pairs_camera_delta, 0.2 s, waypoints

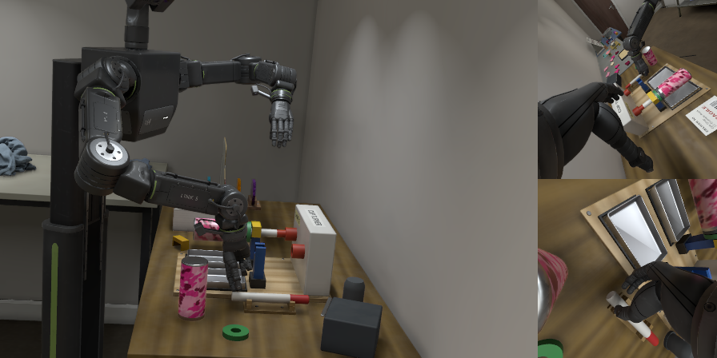R -74 248 1509, 23 94 -26, -12 29 95, 29, tips 13 19 104, 20 61 105, 5 60 105, -9 34 55, -18 33 50. L 13 -106 1853, -13 97 22, -9 -23 97, 81, tips 12 21 98, 18 -99 98, 3 -100 100, -11 -100 96, -23 -96 80. Base. Camera 624, 9 -97 -22

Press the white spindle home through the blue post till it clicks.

R: position x=+3 y=+14 z=-5 rotation rx=+0.0 ry=+0.0 rz=-0.1 grip=+1 thumb thumb_x=+0 thumb_y=-1 thumb_z=+0 index index_x=+0 index_y=-1 index_z=+0 middle middle_x=+0 middle_y=+0 middle_z=+1 ring ring_x=+1 ring_y=+0 ring_z=-1 little little_x=+0 little_y=+0 little_z=+0 | L: position x=+0 y=+0 z=+0 thumb thumb_x=+0 thumb_y=+0 thumb_z=+0 index index_x=+0 index_y=+0 index_z=+0 middle middle_x=+0 middle_y=+0 middle_z=+0 ring ring_x=+0 ring_y=+0 ring_z=+0 little little_x=-1 little_y=-1 little_z=+0 | base forward=+0 left=+0 turn_left=+0.0
